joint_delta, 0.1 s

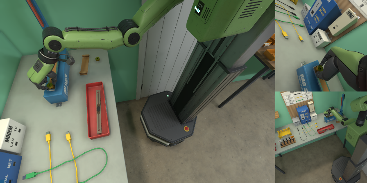R joints 50 -7 55 -66 -28, 733 -87 925, 10 -20 -97, 89 46 0, 10, tips 15 29 124, 15 64 125, 7 43 73, -10 40 65. Torso joints 728. Base. Camera 506 366 1419, -22 -50 -84, -94 35 4

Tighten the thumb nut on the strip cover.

R502500499498509490t501512497i502488496m500500497r500500497 B500500500
